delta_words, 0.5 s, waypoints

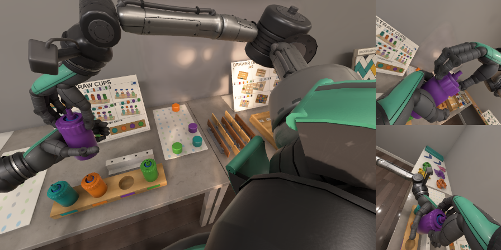R -247 225 245, -8 100 -4, -100 -8 3, 51, tips 16 15 124, 21 80 125, 4 80 125, -13 73 121, -27 76 109. L -216 278 251, 99 6 13, 13 -2 -99, 63, tips 15 -8 124, 21 -86 125, 4 -86 125, -12 -86 122, -27 -86 110. Base. Head -44 42. Camera 613, 1 68 73, 100 -1 0

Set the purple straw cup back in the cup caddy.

R up 1 tipaway 0 close 15t500523496i499487498m501491498r500500500l500500500 L left 10 up 1 near 2 tipaway 0 open 15t500510500i500491500m500490500r500491500l499489496 B500500500 E501500
